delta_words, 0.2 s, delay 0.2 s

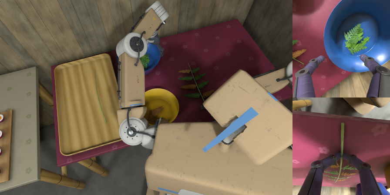R 259 932 458, -14 91 39, -95 0 -33, 0, tips 0 -7 146, 0 9 146. L -15 829 739, 1 99 11, -88 -5 47, 90, tips 0 56 146, 0 -51 147. Base. Camera 949, -5 88 48, 100 6 0

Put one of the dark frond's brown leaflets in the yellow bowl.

R right 0t500506497i500489495 L right 40 down 2 near 13 tipnear 1 cw 12 tipright 1 close 29t500487500i500519500 B500500500
